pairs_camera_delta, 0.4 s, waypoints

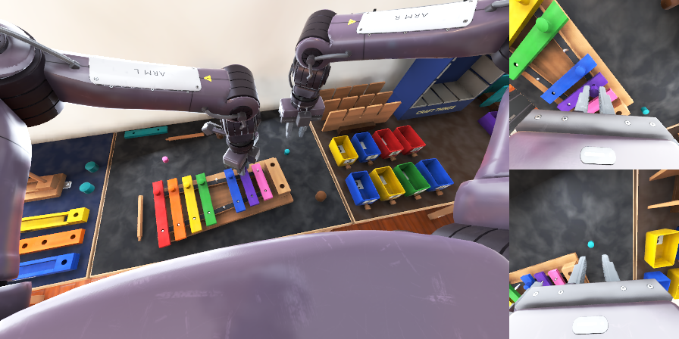R 125 -114 625, 0 49 87, 100 -8 5, 30. L -33 -4 605, 0 50 87, 44 -78 45, 17. Base. Camera 1362, 0 -49 -87

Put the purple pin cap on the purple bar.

R: position x=+0 y=+0 z=+0 | L: position x=+1 y=+5 z=+9 grip=-17 | base forward=+0 left=+0 turn_left=+0.0
